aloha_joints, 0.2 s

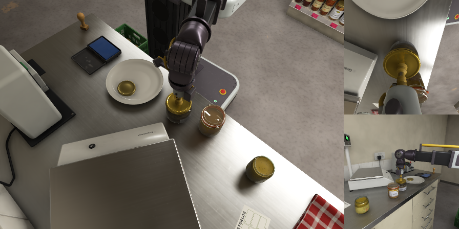R joints 71 94 74 84 0 -93 -76, 255 -605 981, 0 -1 -100, -9 100 -1, 0. Torso joints 630. Camera 454 -934 1589, -27 41 -87, 80 60 3
[1.245, 1.640, 0.074, 0.084, 0.000, -1.629, -1.330, 0.00, 0.630]

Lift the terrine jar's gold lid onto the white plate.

[1.277, 1.678, 0.057, 0.067, -0.006, -1.562, -1.363, 0.00, 0.630]
